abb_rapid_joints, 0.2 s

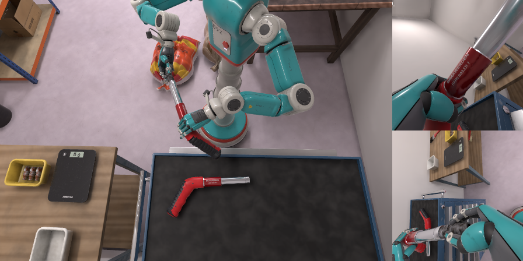R joints 67 43 -60 137 -137 68 7, 338 12 1100, 42 91 0, 48 -22 -85, 11, tips 10 20 81, 15 39 82, 4 44 82, -7 28 37, -14 28 34. L joints 47 64 -34 119 43 -45 32, 423 179 1086, 56 -14 -81, -77 28 -58, 0, tips 10 -25 79, 14 -37 81, 3 -34 79, -8 -38 77, -18 -54 72. Torso joints 404. Camera 516 388 1685, -18 -28 -94, -73 68 -6
T_ROB_R: MoveAbsJ [66.8,43.2,-59.8,137.4,-136.6,67.5,7.3], vmax, fine, tool0;
T_ROB_R: g_MoveTo 11.3;
T_ROB_R: Set_thumb [9.7,20.0,81.3];
T_ROB_R: Set_index [15.5,38.5,82.4];
T_ROB_R: Set_middle [4.4,43.9,82.2];
T_ROB_R: Set_ring [-6.8,28.1,37.0];
T_ROB_R: Set_little [-14.4,27.7,33.7];
T_ROB_L: MoveAbsJ [47.1,64.2,-33.8,118.7,42.7,-45.0,32.5], vmax, fine, tool0;
T_ROB_L: g_MoveTo 0.2;
T_ROB_L: Set_thumb [9.6,-25.2,79.1];
T_ROB_L: Set_index [14.1,-36.7,80.6];
T_ROB_L: Set_middle [2.7,-34.1,78.5];
T_ROB_L: Set_ring [-8.0,-37.8,76.7];
T_ROB_L: Set_little [-18.1,-53.8,72.5];
Set_torso [404.2];

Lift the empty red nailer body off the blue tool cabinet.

T_ROB_R: MoveAbsJ [60.7,39.7,-49.9,134.0,-126.2,70.7,5.5], vmax, fine, tool0;
T_ROB_R: g_MoveTo 0.2;
T_ROB_R: Set_thumb [10.4,31.8,77.4];
T_ROB_R: Set_index [14.8,35.0,81.3];
T_ROB_R: Set_middle [3.2,34.9,78.2];
T_ROB_R: Set_ring [-6.9,28.1,36.9];
T_ROB_R: Set_little [-14.1,27.7,33.7];
T_ROB_L: MoveAbsJ [47.3,64.1,-33.8,119.0,42.5,-45.5,32.6], vmax, fine, tool0;
T_ROB_L: g_MoveTo 0.0;
T_ROB_L: Set_thumb [14.9,-51.1,63.1];
T_ROB_L: Set_index [12.7,-22.7,74.6];
T_ROB_L: Set_middle [2.7,-34.0,78.5];
T_ROB_L: Set_ring [-7.7,-34.5,75.4];
T_ROB_L: Set_little [-17.3,-54.5,72.5];
